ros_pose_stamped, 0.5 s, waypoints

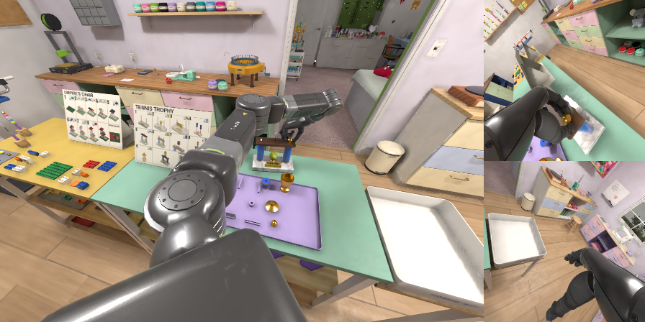R 458 -210 381, 0 0 -100, 100 0 0, 96, tips 15 -12 123, 21 106 124, 4 106 125, -13 107 122, -28 104 102. L 489 561 165, 0 0 -100, 61 -79 0, 19, tips 16 -29 124, 24 -63 125, 6 -63 125, -10 -40 66, -21 -39 59. Base. Head 66 42. Camera 35 77 610, 29 67 -68, 91 -41 -2
right_pose: {position: {x: 0.4576, y: -0.2095, z: 0.3806}, orientation: {x: -0.707, y: -0.707, z: 0.000, w: 0.000}}
right_gripper: {position: 0.0960}
right_thumb: {thumb_x: 0.0150, thumb_y: -0.0120, thumb_z: 0.1231}
right_index: {index_x: 0.0211, index_y: 0.1056, index_z: 0.1242}
right_middle: {middle_x: 0.0040, middle_y: 0.1063, middle_z: 0.1253}
right_ring: {ring_x: -0.0125, ring_y: 0.1067, ring_z: 0.1216}
right_little: {little_x: -0.0281, little_y: 0.1044, little_z: 0.1022}
left_pose: {position: {x: 0.4885, y: 0.5605, z: 0.1655}, orientation: {x: -0.947, y: -0.322, z: 0.000, w: 0.002}}
left_gripper: {position: 0.0190}
left_thumb: {thumb_x: 0.0159, thumb_y: -0.0293, thumb_z: 0.1244}
left_index: {index_x: 0.0236, index_y: -0.0633, index_z: 0.1254}
left_middle: {middle_x: 0.0059, middle_y: -0.0632, middle_z: 0.1254}
left_ring: {ring_x: -0.0098, ring_y: -0.0403, ring_z: 0.0659}
left_little: {little_x: -0.0215, little_y: -0.0392, little_z: 0.0594}
base: {forward: 0.0000, left: 0.0000, turn_left: 0.000}
head: {pan: 1.147, tilt: 0.738}

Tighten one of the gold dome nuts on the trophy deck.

right_pose: {position: {x: 0.4571, y: -0.2094, z: 0.3806}, orientation: {x: -0.707, y: -0.707, z: 0.000, w: 0.000}}
right_thumb: {thumb_x: 0.0149, thumb_y: -0.0120, thumb_z: 0.1231}
left_pose: {position: {x: 0.4875, y: 0.5603, z: 0.1653}, orientation: {x: -0.979, y: 0.202, z: -0.002, w: -0.001}}
left_gripper: {position: 0.0019}
left_thumb: {thumb_x: 0.0169, thumb_y: -0.0541, thumb_z: 0.1148}
left_index: {index_x: 0.0216, index_y: -0.0525, index_z: 0.1211}
left_middle: {middle_x: 0.0060, middle_y: -0.0514, middle_z: 0.1204}
left_ring: {ring_x: -0.0098, ring_y: -0.0403, ring_z: 0.0604}
left_little: {little_x: -0.0207, little_y: -0.0398, little_z: 0.0546}
